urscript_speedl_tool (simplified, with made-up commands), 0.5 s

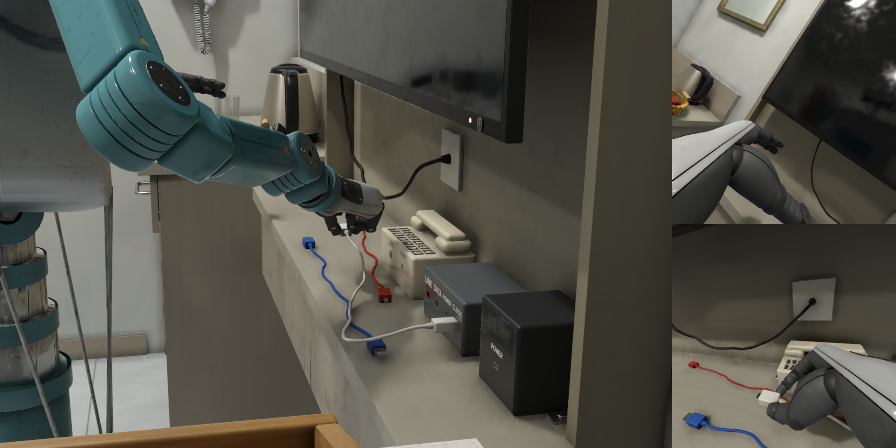R 18 337 1280, -11 70 70, 99 0 16, 5, tips 16 31 124, 16 59 125, 6 44 68. L -242 177 1595, 85 18 -49, -51 11 -85, 96, tips 15 12 123, 21 -106 124, 4 -106 125. Base. Camera 405, 0 25 97, 100 0 0

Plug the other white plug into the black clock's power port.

right: speedl(in_tool([-0.090, 0.021, -0.162, -0.44, 0.00, 0.44]), a=5)
right: rq_move(255)
right: set_thumb([0.001, 0.013, -0.004])
right: set_index([0.002, -0.012, -0.003])
right: set_middle([0.000, 0.000, -0.009])
left: speedl(in_tool([0.000, 0.000, 0.000, 0.00, 0.00, 0.00]), a=5)
left: rq_move(0)
left: set_thumb([0.000, 0.000, 0.000])
left: set_index([0.000, 0.000, 0.000])
left: set_middle([0.000, 0.000, 0.000])
set_base([0.000, 0.000, 0.000])
